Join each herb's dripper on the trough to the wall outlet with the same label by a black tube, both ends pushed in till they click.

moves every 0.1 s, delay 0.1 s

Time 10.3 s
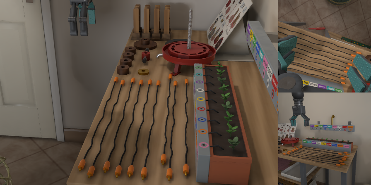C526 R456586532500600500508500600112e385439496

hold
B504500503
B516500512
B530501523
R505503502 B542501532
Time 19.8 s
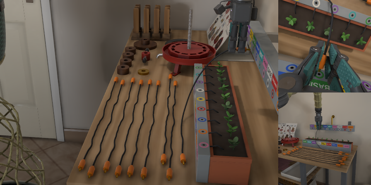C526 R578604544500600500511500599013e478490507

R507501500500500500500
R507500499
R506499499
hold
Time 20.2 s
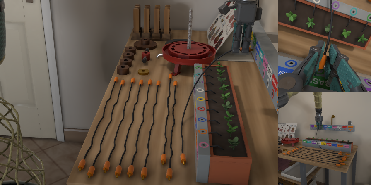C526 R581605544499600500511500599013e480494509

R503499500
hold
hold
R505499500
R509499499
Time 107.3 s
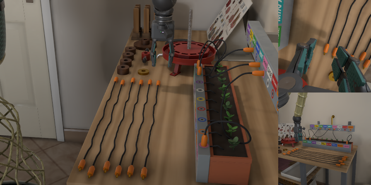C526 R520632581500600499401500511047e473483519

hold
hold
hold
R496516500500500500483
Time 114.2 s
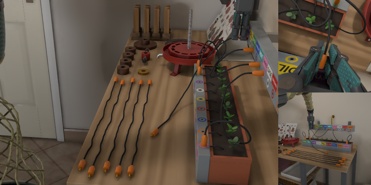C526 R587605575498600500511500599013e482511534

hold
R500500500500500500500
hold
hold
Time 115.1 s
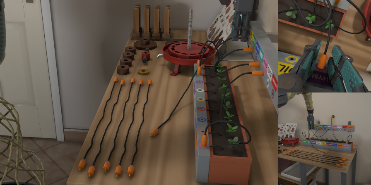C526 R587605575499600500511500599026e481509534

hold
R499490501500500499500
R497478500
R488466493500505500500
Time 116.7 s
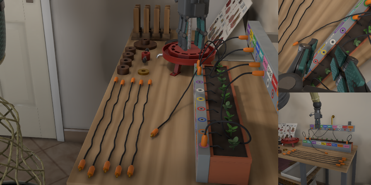C526 R536597528500600500598500521041e452456525

R454513455500534501504e486487498
R459525460500530501500e498497498
R466539468499525501500e511509496
R475552476499519501500
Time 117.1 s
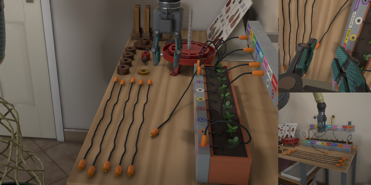C526 R518605510500600501596500474045e446450522

R483560483499513500500
R490554490499507500500
R493544494499504500500
R496525498500502500500
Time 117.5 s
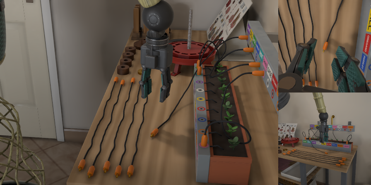C526 R511628503499600500590500457045e458462519

R498509500
hold
hold
R503516500500500500486
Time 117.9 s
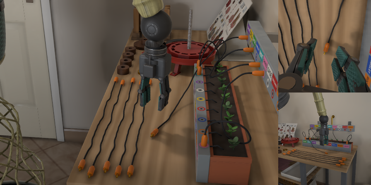C526 R510633503500600500590500456045e462466517

R507532498500500499478
R507541498
R506538498
R502529500
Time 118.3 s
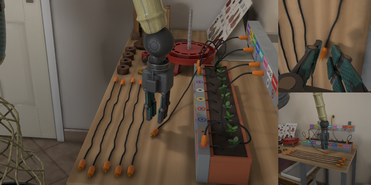C526 R513646502500600500590500456023e469475515

R500519501
R499513501
R500510500
R500506500
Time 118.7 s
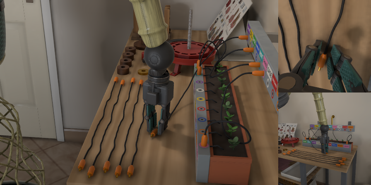C526 R513655502500600500590500456023e474483514

R499503500
R499501500500500500490
R499501500500500500490
R500501500499500500477
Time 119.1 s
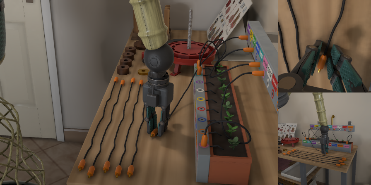C526 R513656502501600500590500456017e475484513

hold
hold
R500501500
hold
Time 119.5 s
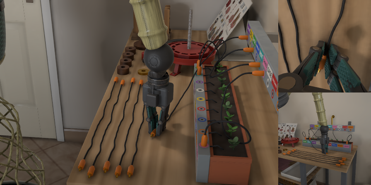C526 R513656502500600499590499456013e475485514

hold
R501485502502501499500
R503468505504503498500
R504450507506504497500
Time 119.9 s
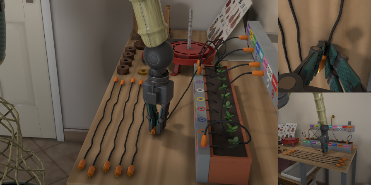C526 R514652502502600501589499455013e474482512

R504440508507504496500e469452474
R507435510508505494500
R508436511509506492500
R511437515510509489500
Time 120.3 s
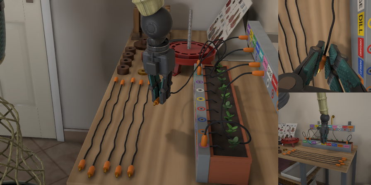C526 R516626506510599512585497448013e461463503

R514441520512511486500
R516453524513514483500
R518467524513516481500
R518480523511516482500
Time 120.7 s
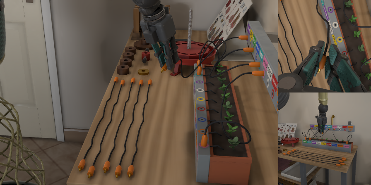C526 R522603515535591523573489432013e445448484

R518488522511515483500
R517492523511514483500e512546423
R517492523512514482500e517555431
R518491524513513482500
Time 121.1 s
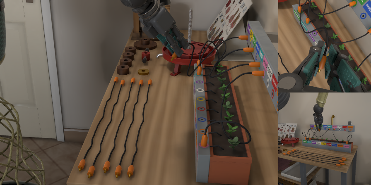C526 R530597525561575525553485416013e445458455

R519491526515512481500
R520491528515511481500
R520491527515509480500
R519495527514507479500
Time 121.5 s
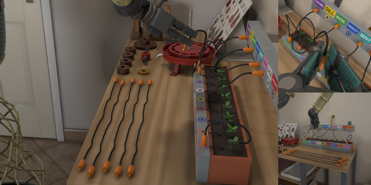C526 R538593536582551525534492406013e455483437

R518501526513506478500e533555508
R516515521510505480500
R512530516507505482500
R508545510505505485500
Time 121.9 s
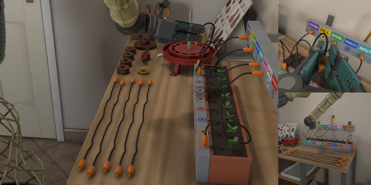C526 R545595545595521523524499403013e468505439

R505554506503505488500e528558528
R503553503502504491500e522550527
R501545502501503493500
R500531501501502496500
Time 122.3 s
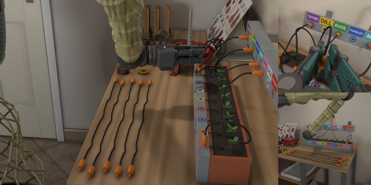C526 R548616547598504517517500401013e479528450

R500520500501502497500
R500510500
hold
hold
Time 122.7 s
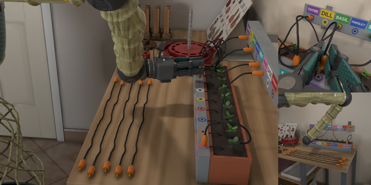C526 R548623547599500515515501401013e482538454

hold
R500505499499500500500
R499509498
R499509498499500500500
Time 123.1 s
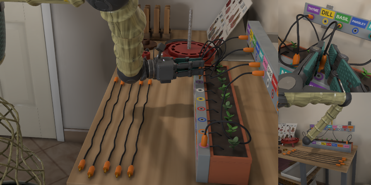C526 R548625547599500515515500401013e482538455

R500506499
R500506500
R500507501
hold
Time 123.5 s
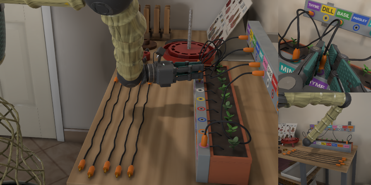C526 R548628546599500515515499401013e483540455

hold
R500508500
R500512500
R500516500
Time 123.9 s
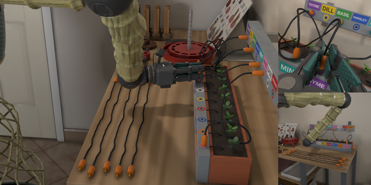C526 R548629546599499515515499401013e483541456

R500518500
R500521500
R500521500
R500519500
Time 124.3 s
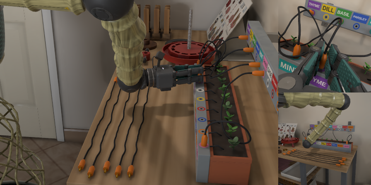C526 R548631546599496514514499401013e483544457

R499514500
R499507500
R499501500e499491498
R499500500
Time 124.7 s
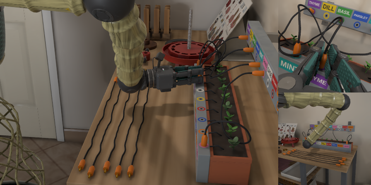C526 R548631546599497514514499401013e483545457

hold
hold
R499499500500500500500
hold
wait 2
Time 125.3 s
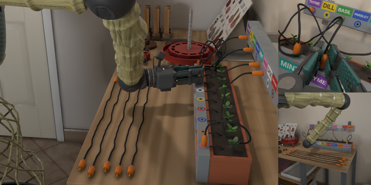C526 R548631546599499514514499401013e483543457

R499499500500500500513
hold
hold
hold
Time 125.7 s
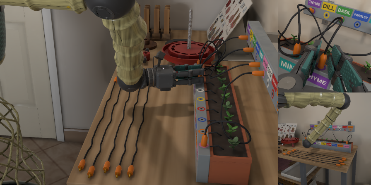C526 R548631546599499514514499401026e483543457

R491498499500500502500
R468491496499500505500
R455481493499500508503
R466468495498500515500
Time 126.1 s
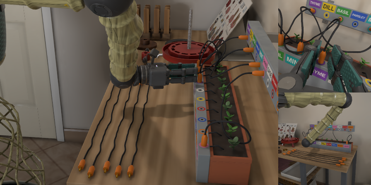C526 R539628545599504515515499401026e482541454

R482461497496500521500e481444474
R489459498496499523500e477437476
R488464494496497522504e473441475
R487471486496494521500
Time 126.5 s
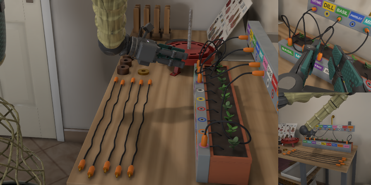C526 R531613543593533515516499401032e475521443

R485481476496490520500
R484491468496487518500
R483498464495484516504
R483502464495483514500
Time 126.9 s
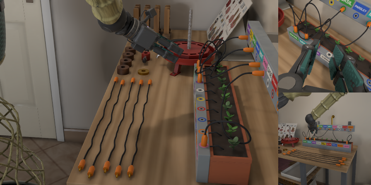C526 R524606532578558525531499405036e458502427

R484503465494484513500
R485504466494485512500
R485503466493485511503e475445517
R484503464492484511500e482436537
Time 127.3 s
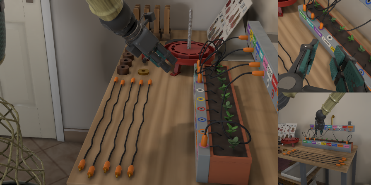C526 R517608517558572537553500415040e442488417

R484502461490484512500e487432553
R483503458489483512500
R482504455487482512504
R480507448484479512500e507457577
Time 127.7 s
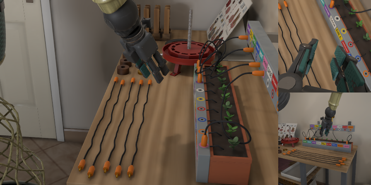C526 R509609500536585538573500431043e435463434

R478511443482476512500e513473569
R476520441481476511500
R477528442481477510500
R479536446481478508500
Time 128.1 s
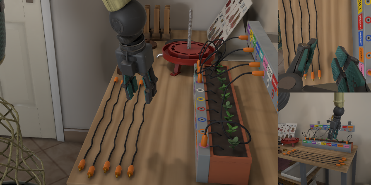C526 R499616477511596524592499460044e439451460

R481538452482480505500
R484534461485483503500
R489525471489488502500
R495513485494494501500
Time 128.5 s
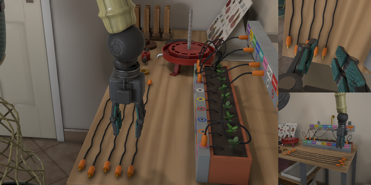C526 R492630458501600503599500486044e452459471

hold
R500500500
R499500500499499500500
R500500500
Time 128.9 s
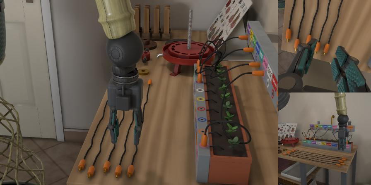C526 R491632456500600500599500489044e455461473

R502505500500500500486
R506520500
R508534499499501500483
R508540499
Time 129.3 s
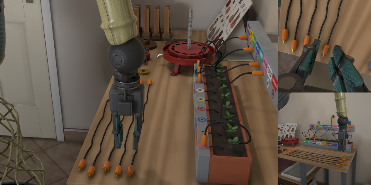C526 R492638456500600500599500489027e458464472

R506536500500500500500
R502525500
R500514500
R500508501
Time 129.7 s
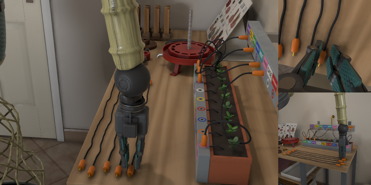C526 R495652455499600499599501489021e467477470

R500507501
R500507500
R499506500
R499504500
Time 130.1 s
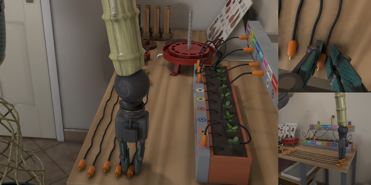C526 R495655455500600499599500489021e468481469

R500502501
hold
R500502501500500500479
hold
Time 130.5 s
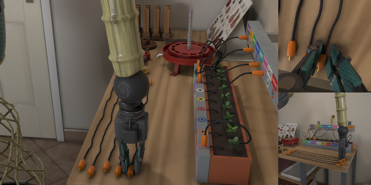C526 R495656455500600500599500489021e469481468

hold
R499502500
hold
hold
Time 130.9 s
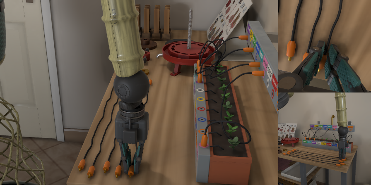C526 R495656455500600500599500489013e469481468

R511477506500494501500
R522452511500488501500
R527438515500486500500
R526439515500486500500e475461520
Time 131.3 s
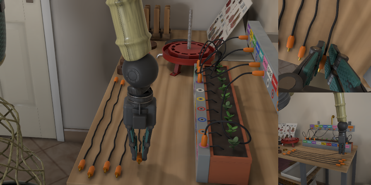C526 R501643458500600500600500500013e465474473

R529442514500485500500e475465518
R531446515500484500500e477471514
R535449518500482500500e481477511
R538451520500480501500e486484508
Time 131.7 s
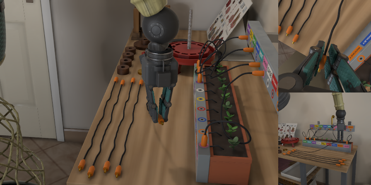C526 R513618465500600500597500523013e455459481

R544457522500477500500
R549465524500475500500
R553475526500472500500
R555483528500471500500
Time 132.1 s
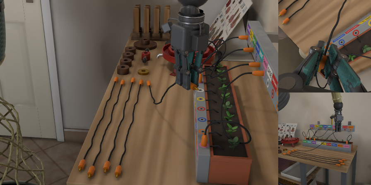C526 R533601475500600499583501556013e451455484

R555488532501471500500
R553491536501471499500
R545494544501473499500
R534497553500476499500
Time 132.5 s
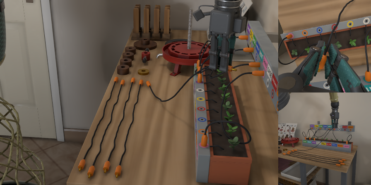C526 R556596489499600500552501586013e460464485

R523499561500480499500e515515522
R516501564500483499500
R514507562501485499500
R517515555501487500500
